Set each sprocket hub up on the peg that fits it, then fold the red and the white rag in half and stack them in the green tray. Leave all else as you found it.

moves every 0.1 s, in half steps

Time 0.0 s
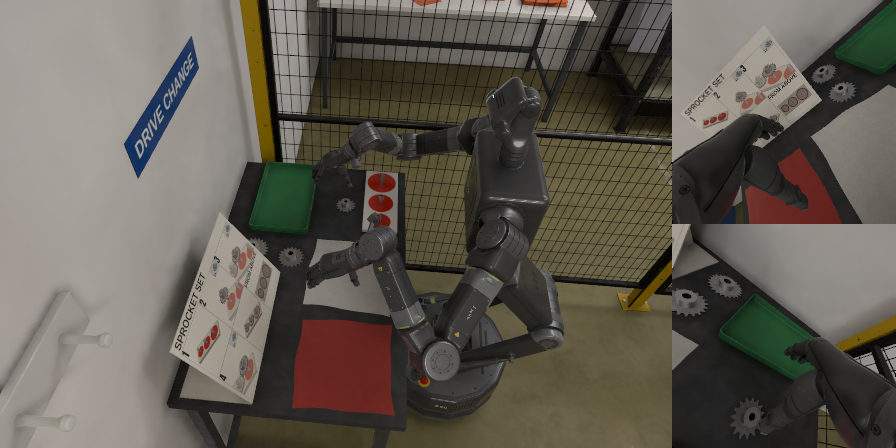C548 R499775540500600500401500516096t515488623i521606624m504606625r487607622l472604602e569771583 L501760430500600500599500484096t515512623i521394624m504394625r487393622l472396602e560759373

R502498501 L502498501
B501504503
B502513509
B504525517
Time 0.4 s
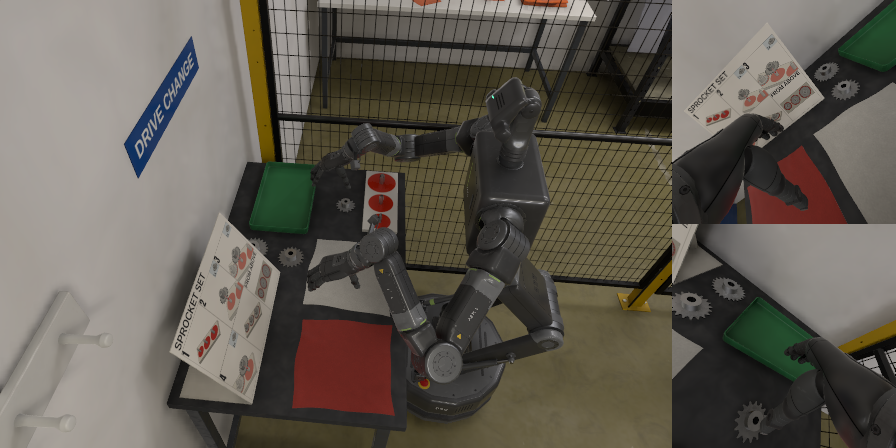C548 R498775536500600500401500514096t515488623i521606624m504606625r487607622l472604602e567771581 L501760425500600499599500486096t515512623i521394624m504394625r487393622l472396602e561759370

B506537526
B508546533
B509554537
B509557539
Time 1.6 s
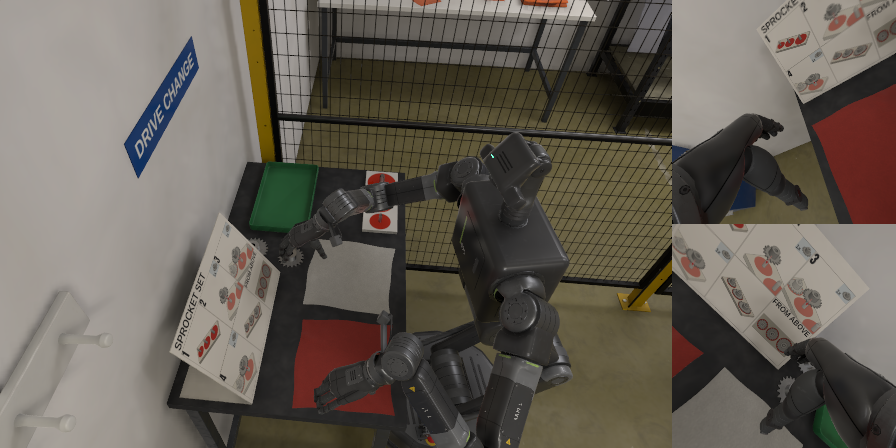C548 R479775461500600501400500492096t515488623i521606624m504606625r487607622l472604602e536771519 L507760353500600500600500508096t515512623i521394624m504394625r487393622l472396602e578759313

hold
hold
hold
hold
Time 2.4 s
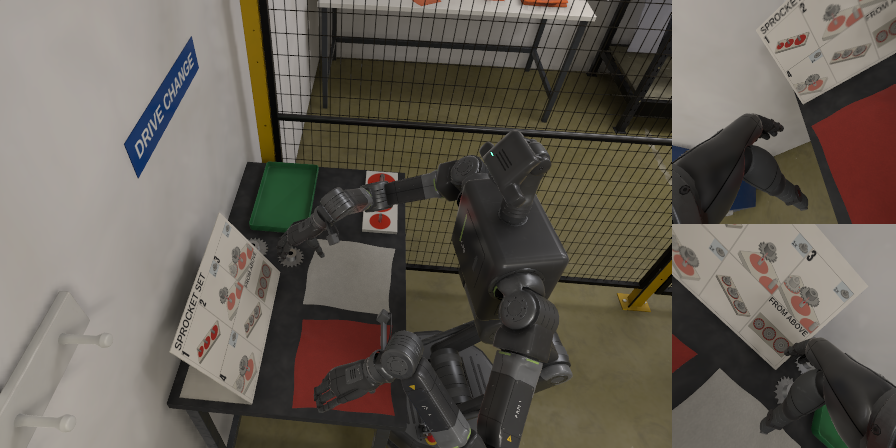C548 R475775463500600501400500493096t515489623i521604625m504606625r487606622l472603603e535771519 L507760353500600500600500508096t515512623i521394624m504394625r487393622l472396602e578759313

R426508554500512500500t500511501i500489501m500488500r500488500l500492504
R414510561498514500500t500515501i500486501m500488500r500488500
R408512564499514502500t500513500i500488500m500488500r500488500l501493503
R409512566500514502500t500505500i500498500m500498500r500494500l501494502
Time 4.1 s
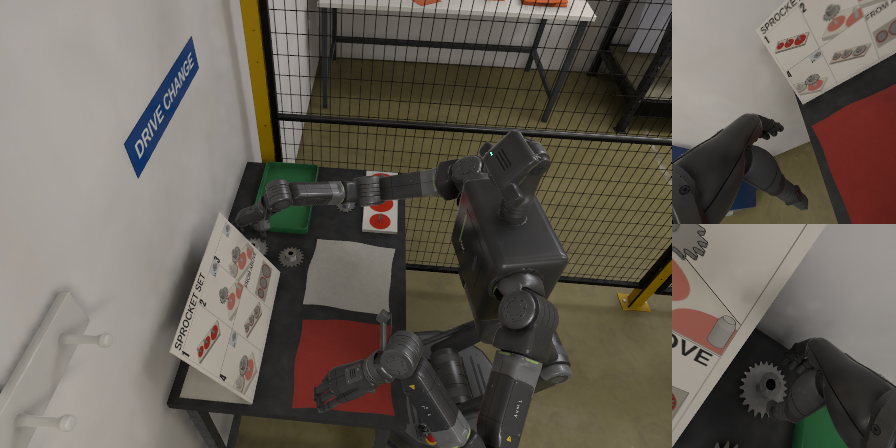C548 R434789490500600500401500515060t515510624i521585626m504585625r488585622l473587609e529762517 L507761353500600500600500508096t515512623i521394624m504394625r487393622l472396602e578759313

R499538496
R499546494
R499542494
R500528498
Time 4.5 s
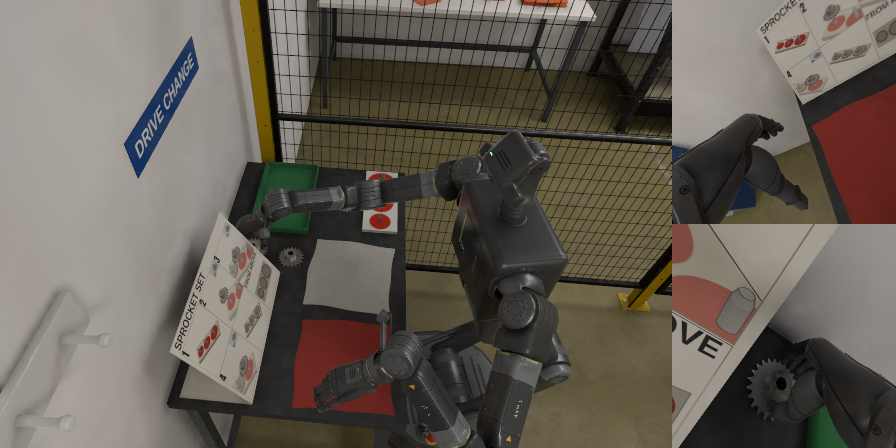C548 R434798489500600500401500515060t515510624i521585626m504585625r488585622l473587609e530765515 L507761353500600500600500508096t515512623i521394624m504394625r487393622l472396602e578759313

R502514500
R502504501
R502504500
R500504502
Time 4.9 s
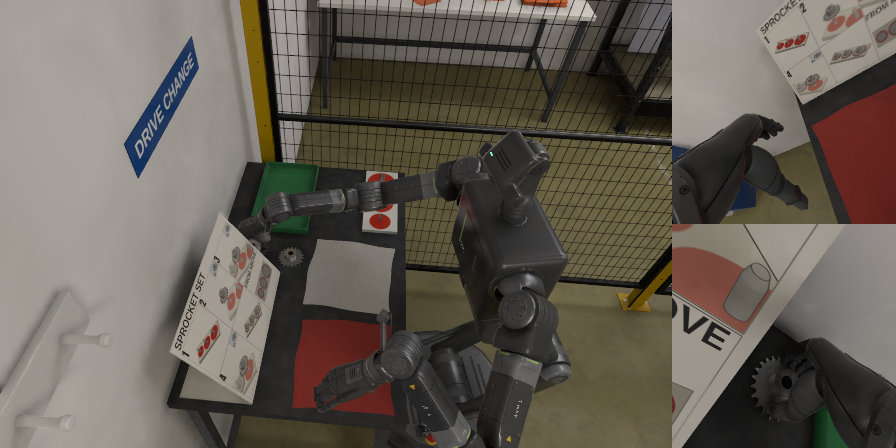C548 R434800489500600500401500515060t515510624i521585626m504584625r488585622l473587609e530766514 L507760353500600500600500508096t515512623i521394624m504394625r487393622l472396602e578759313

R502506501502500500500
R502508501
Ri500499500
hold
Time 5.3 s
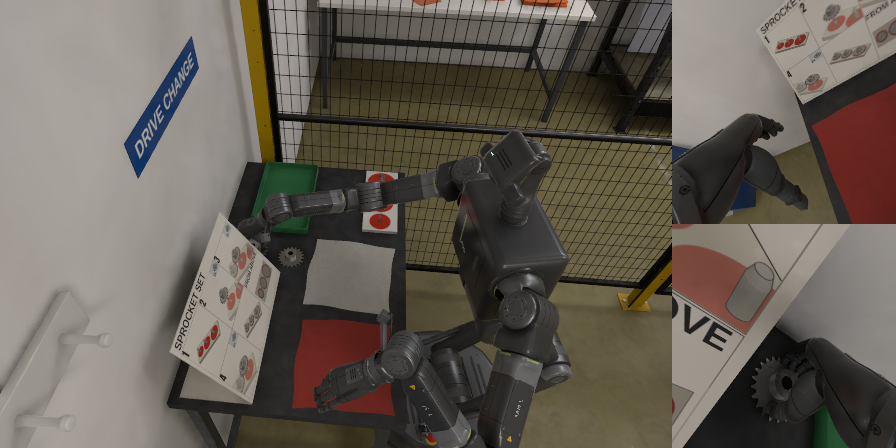C548 R433800489499600500401499515059t515509624i521584626m504584625r488585622l473587609e530766514 L507760353500600500600500508096t515512623i521394624m504394625r487393622l472396602e578759313

hold
R502498501
R504492501t500503500i500497500m500498500r500497500l500497500
R502490501498498499500t500505500i500495500m500495500r500495500l500495500
Rt500505500i500495500r500495500
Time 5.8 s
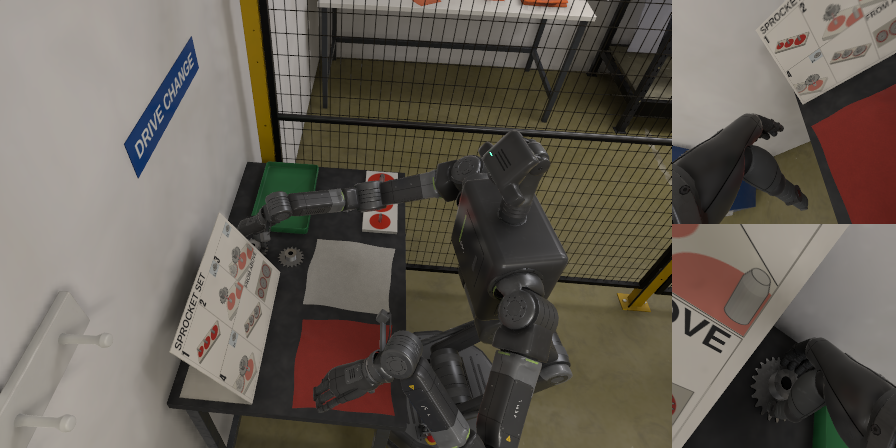C548 R434800489501600500401501515053t515512624i521581626m504581625r488581622l473583609e530765514 L507761353500600500600500508096t515512623i521394624m504394625r487393622l472396602e578759313

Rt500505500i500495500m500495500r500495500l500496500
Rt500504500i500495500m500495500r500495500l500496500
R502498501t500504500i500495500m500495500r500495500l500496500
Rt500504500i500495500m500495500r500495500l500496500
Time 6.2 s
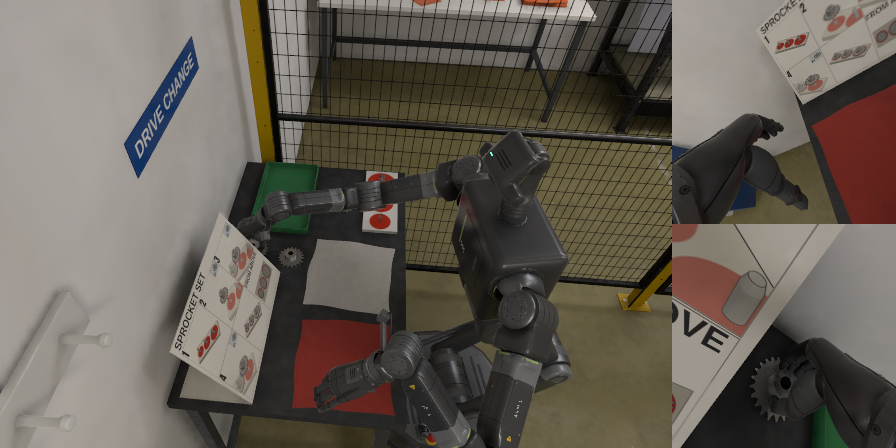C548 R434799489501600499401501515042t515517624i521575626m504575625r488575622l473578609e530765514 L507760353500600500600500508096t515512623i521394624m504394625r487393622l472396602e578759313

Rt500504500i500494500m500495500r500495500l500496500
Rt500504500i500494500m499500500r500495500l500496500
Rt500499500i500494500m500501500r500495500l500495500
Rt500505499i500497499m500498499r500495500l500494500
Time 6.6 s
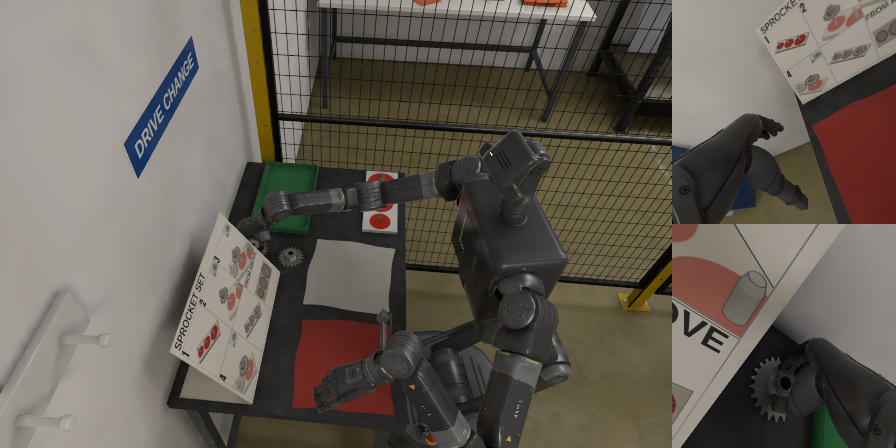C548 R434799489500600499401501515039t515518625i521570626m504575625r488569622l473572609e530765514 L507760353500600500600500508096t515512623i521394624m504394625r487393622l472396602e578759313

Rt501517497i500492498m501494499l500495500
Rt501522495i500490497m500493498
hold
R500492502i499488497m500492498r500498500l500498500
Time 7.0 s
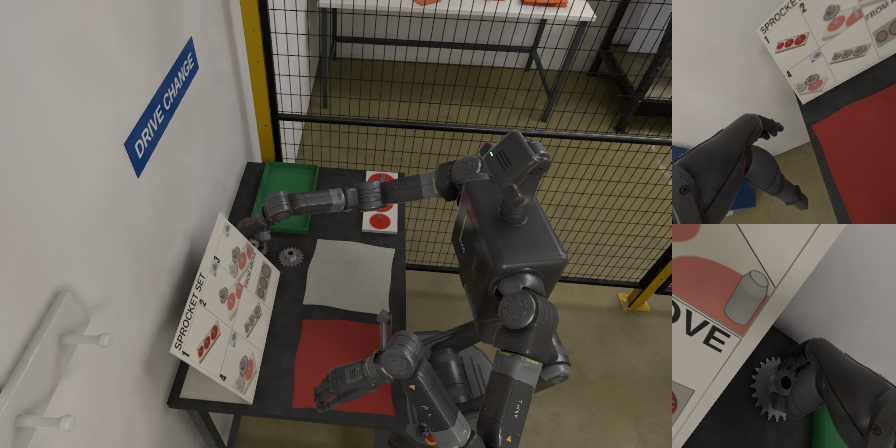C548 R434799489501600499401501515035t516522624i522570625m504574625r488567622l472569609e530765514 L507760353500600500600500508096t515512623i521394624m504394625r487393622l472396602e578759313

R500468502
R501440504t500520495m501491498r500497499
R504414507t501522494i499489497m501490498r500495498
R512410518500498500500t501525493i499488497
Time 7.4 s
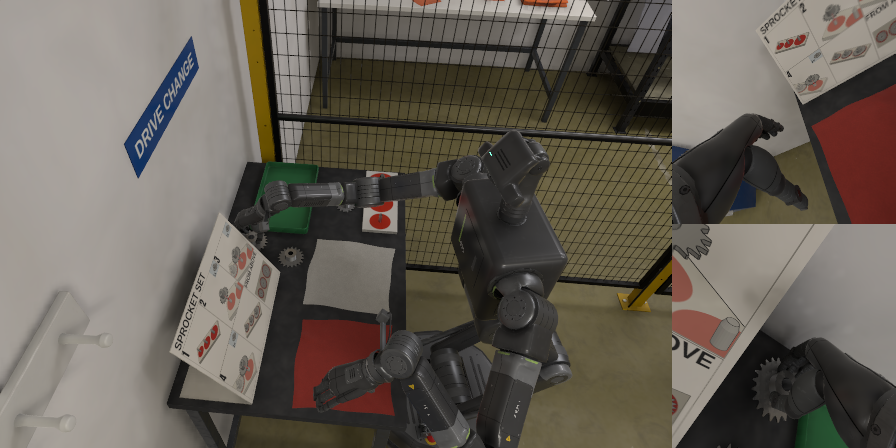C548 R434787490500600499401500515032t516522624i521567625m504573626r487566622l472567609e529762515 L507760353500600500600500508096t515512623i521394624m504394625r487393622l472396602e578759313

R525432547500492500500t501527492i499487496m500490497r501496499
R539464579500486500500t500528492i499486496m500489497l500499500
R548488600500482500500
R550496601500480500500
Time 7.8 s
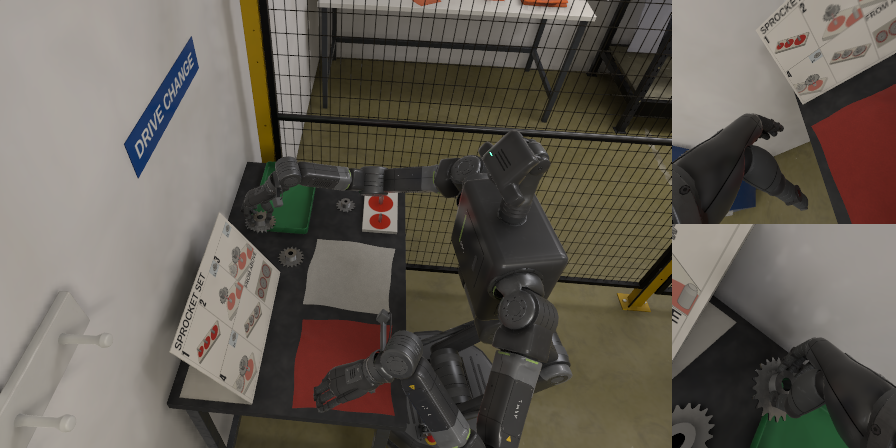C548 R442781506500600500400500504032t517523624i521567625m504573626r487566622l472566609e534761528 L507760354500600500600500508096t515512623i521394624m504394625r487393622l472396602e578759313

R552500601500480500500
R549500597500482500500
R550498599500482500500e558492573
R552498599500482500500
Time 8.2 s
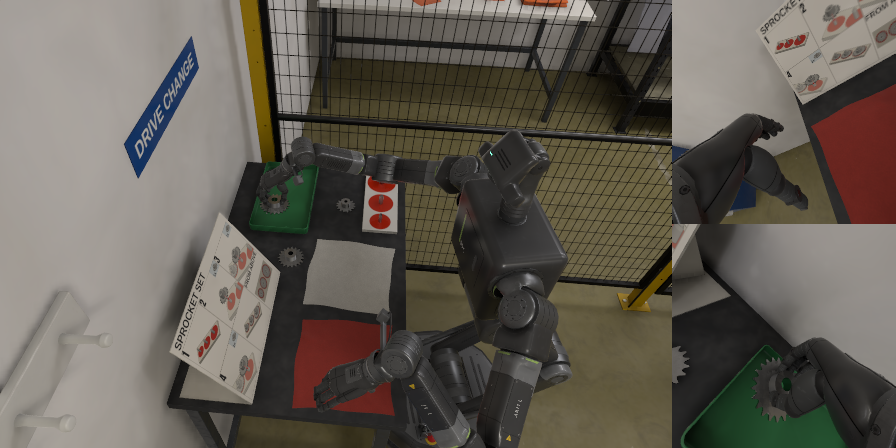C548 R452782527500600500400500490032t517523624i521567625m504573626r487566622l472566609e546762543 L507760354500600500600500508096t515512623i521394624m504394625r487393622l472396602e578759313

R552498601500482500500
R550498599500482500500
R549498597500482500500t499527491m501488496r501495499
R552498599500482498500
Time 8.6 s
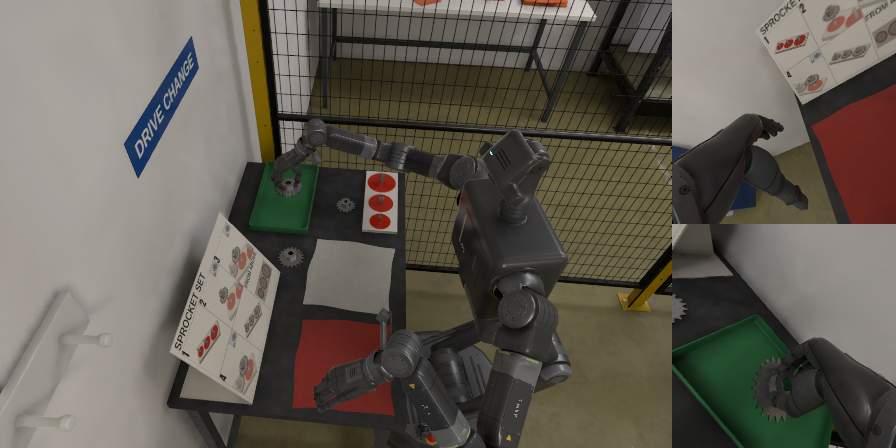C548 R463783548500600500403500477032t517523624i521567625m504573626r487566622l472566609e558759555 L507760354500600500600500508096t515512623i521394624m504394625r487393622l472396602e578759313

R551498597500482498500
R548498593500482500500
R541498579500484500500
R532496558502488500500
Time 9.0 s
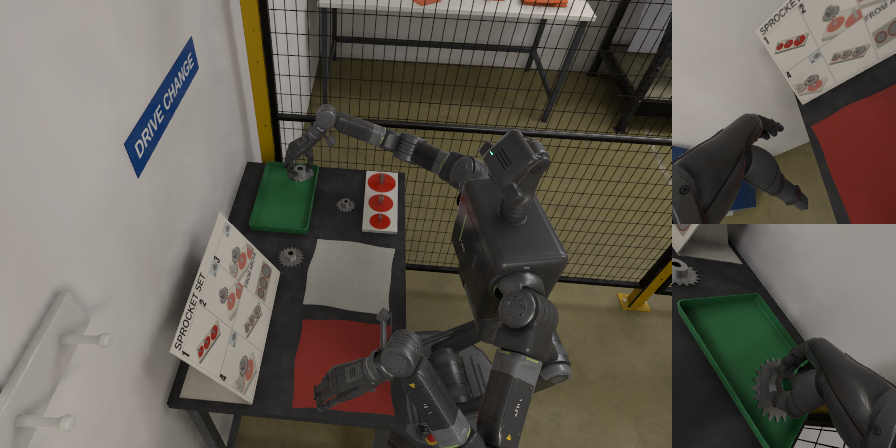C548 R472783566500600499406500465032t516523624i521567625m504573626r487565622l472566609e565755562 L507760354500600500600500508096t515512623i521394624m504394625r487393622l472396602e578759313

R519496528502494500500t498527491r501494498
R508494508
R502494500
hold
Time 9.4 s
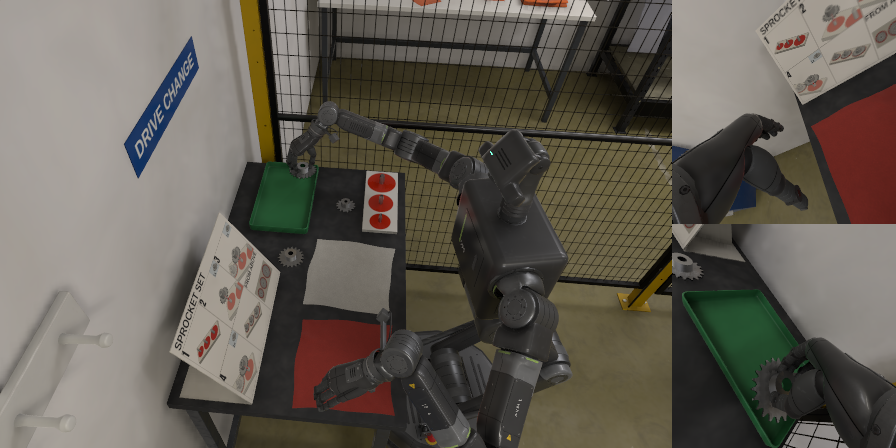C548 R473783569500600500407500464032t516522624i521567625m504573626r487565622l472566609e567754563 L507760354500600500600500508096t515512623i521394624m504394625r487393622l472396602e578759313

B500501499
B496507491
B489518475
B482531458
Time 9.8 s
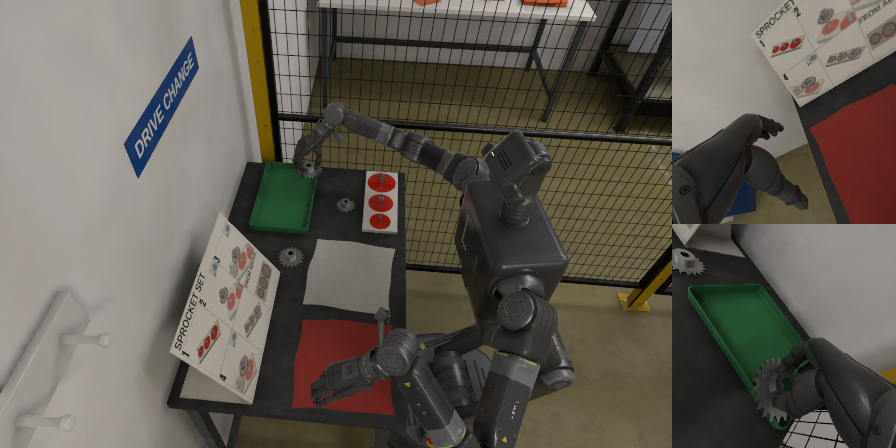C548 R482784571501600499405501469032t516523624i521567625m504573626r487565622l472566609e573754561 L506760355501600500600499503096t515512623i521394624m504394625r487393622l472396602e577759311

B477541445
B473547437
B472550433
B474549435
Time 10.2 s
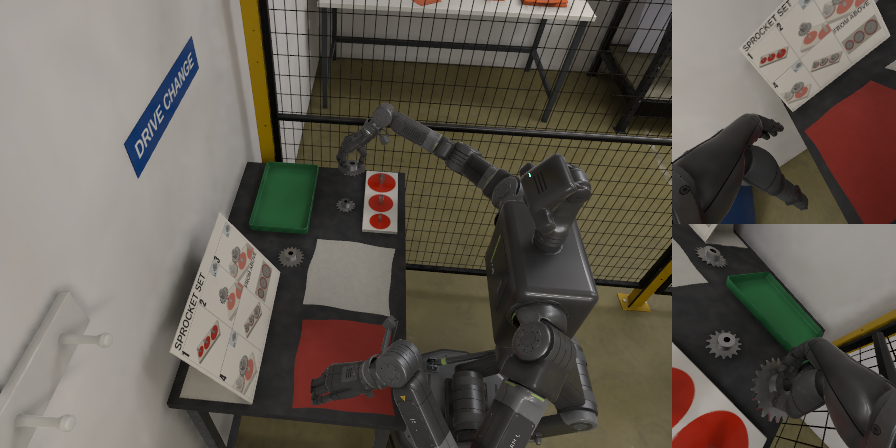C548 R523783571500600500401500487032t516522624i521567625m504573626r487565622l472566609e607754547 L506760354500600500599500485096t515512623i521394624m504394625r487393622l472396602e567759300

B477542443
B482532456
B489520473
hold
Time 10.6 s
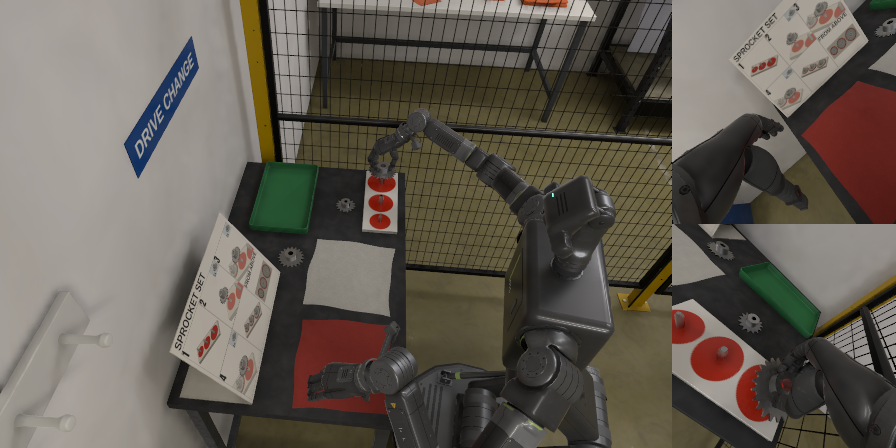C548 R546782568500600500400500498032t516522624i521567625m504572626r487565622l472566609e631754532 L504760354500600500596500474096t515512623i521394624m504394625r487393622l472396602e557759293

hold
hold
hold
hold
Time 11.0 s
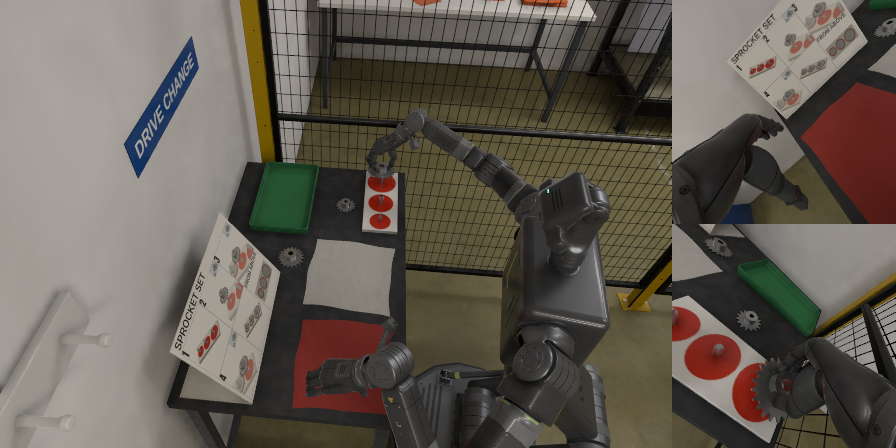C548 R544784570500600499400500498032t516522624i521567625m504572626r487565622l472566609e630754532 L504760356500600500596500474096t515512623i521394624m504394625r487393622l472396602e557759293

hold
hold
hold
hold
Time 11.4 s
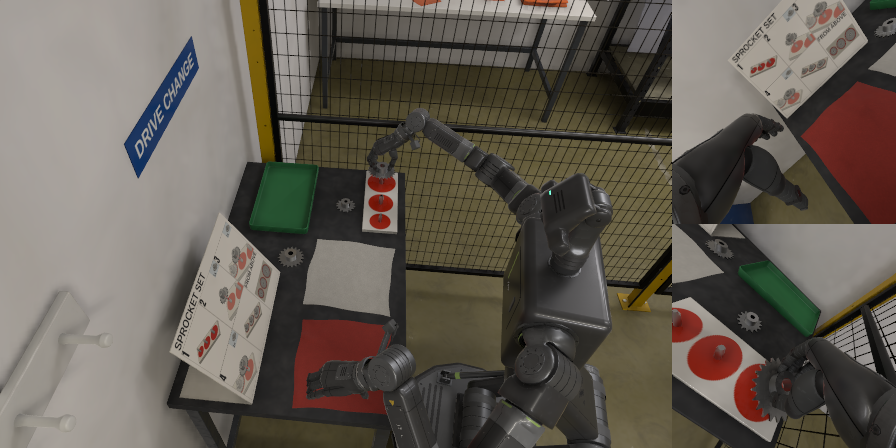C548 R545783569500600500400500498032t516522624i521567625m504572626r487565622l472566609e631754532 L504760355500600500597500474096t515512623i521394624m504394625r487393622l472396602e557759293

hold
Rt498528491i500487497m500488496
R503496493
R502498491
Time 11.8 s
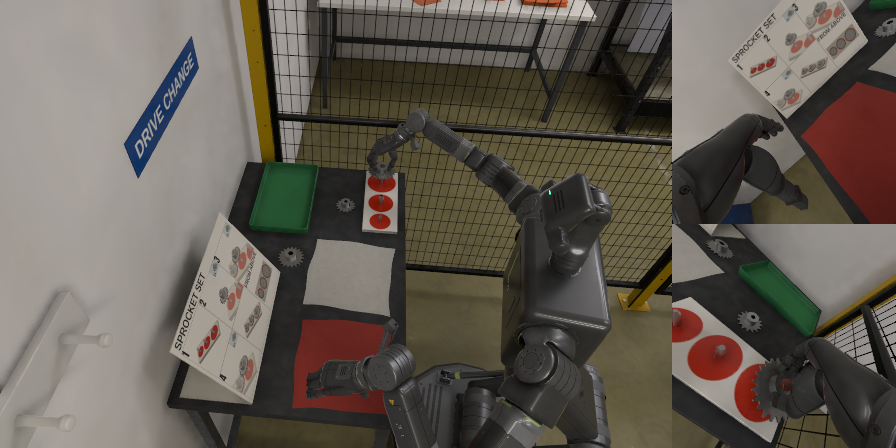C548 R545783569500600500400500498032t515522624i522566625m504572626r487565622l472566609e631754532 L504760355500600500597500474096t515512623i521394624m504394625r487393622l472396602e557759293

R504500489
R504502489
R503502487
R501502487
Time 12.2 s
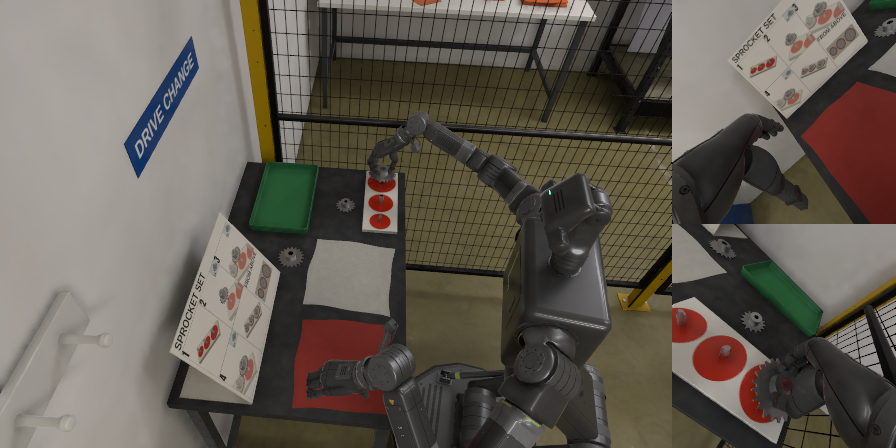C548 R545785567500600500400500498031t515522624i522566625m504572626r487565622l472566609e633755531 L504760356500600500597500474096t515512623i521394624m504394625r487393622l472396602e557759293

R502504491
R501504496
R501506498
R500508498
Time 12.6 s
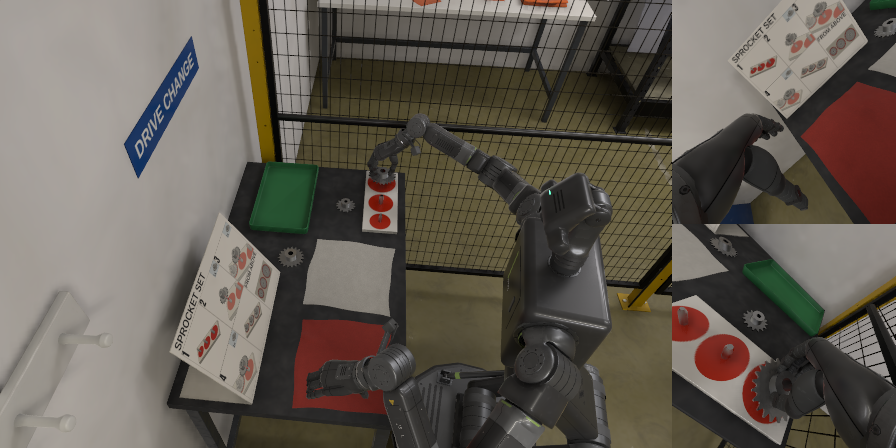C548 R545787566500600500400500498031t515522624i522566625m504572626r487565622l472566609e633756531 L504760356500600500597500474096t515512623i521394624m504394625r487393622l472396602e557759293

R501508498
R501506498
R500506498502500501500
R500506498
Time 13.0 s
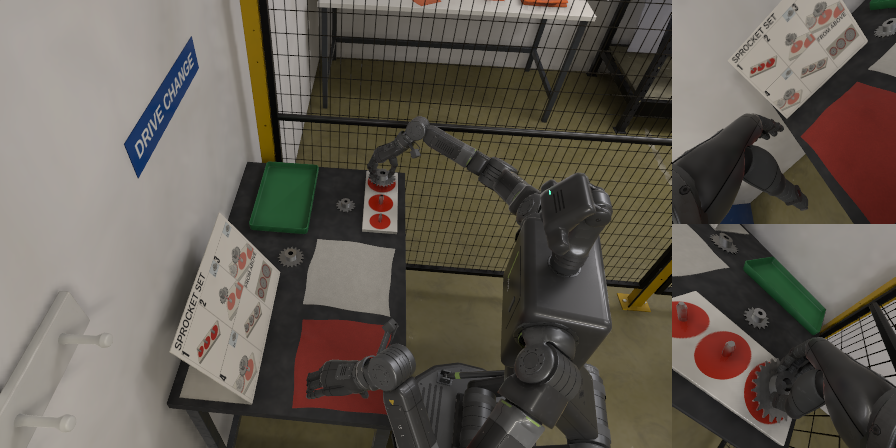C548 R545790566500600500400500498031t515522624i522566625m504572626r487565622l472566609e634757531 L504760355500600500597500474096t515512623i521394624m504394625r487393622l472396602e557759293

R501506498
R501506498
R500506498
R500506498
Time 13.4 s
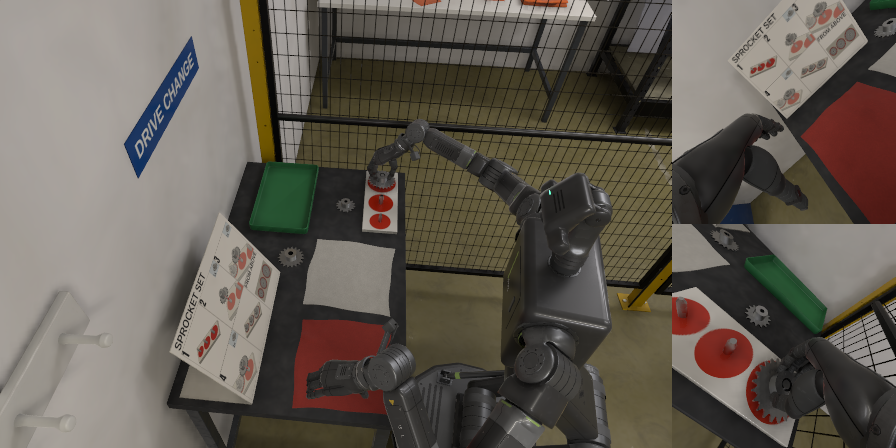C548 R545792566500600500400500498031t515522624i522566625m504572626r487565622l472566609e634758530 L504760355500600500597500474096t515512623i521394624m504394625r487393622l472396602e557759293

R500506498
R501508498
R501508498
R500508498
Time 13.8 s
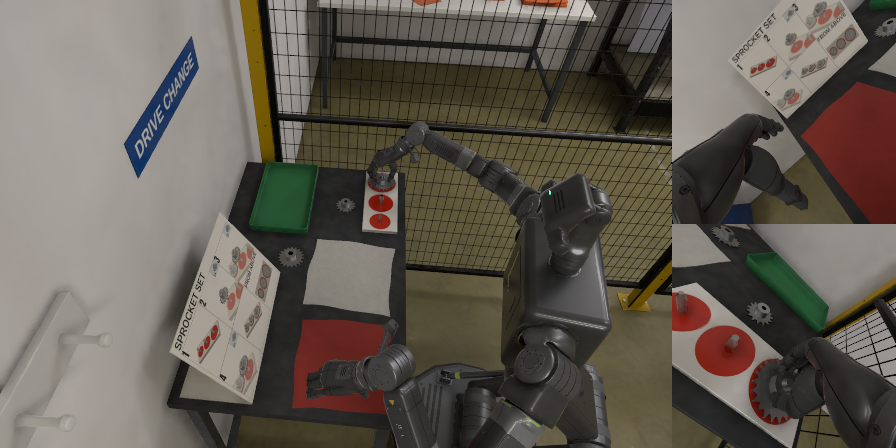C548 R545795566500600500400500498031t515522624i522566625m504572626r487566622l472566609e634759530 L504760355500600500597500474096t515512623i521394624m504394625r487393622l472396602e557759293

R500506498
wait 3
R500500500t500523494i499491497m500490497r501495498
Rt500509498i499497499m500496499r501498499
R501500498t500499500i500501500m500501500r500501500
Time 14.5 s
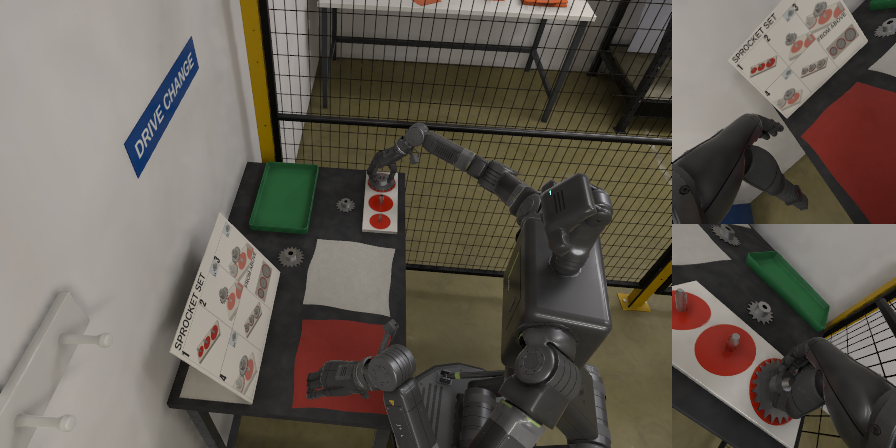C548 R545795566500600501400500498032t515522624i522566625m504573626r487566622l472566609e634759530 L504760355500600500597500474096t515512623i521394624m504394625r487393622l472396602e557759293

Ri500501500m500501500r500501500l500502500
Rt500499500i500502500m500502500r500502500l500503500
Rt500498500i500502500m500502500r500502500l500504500
Rt500496500i500506500m500505500r500506500l500506500
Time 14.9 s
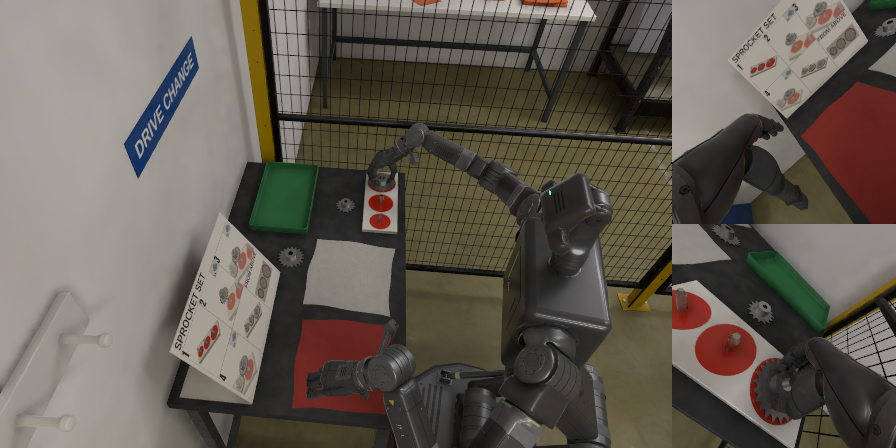C548 R545796566500600501400500498037t515520624i522569626m504575626r487568622l472569609e634759530 L504760355500600500597500474096t515512623i521394624m504394625r487393622l472396602e557759293

Rt500491500i500513500m500509500r501514500l501512500
Rt500493500i499511500m500506499
Rt500496500m500501499r500508500l500508500
R500498500r500502500l500504500
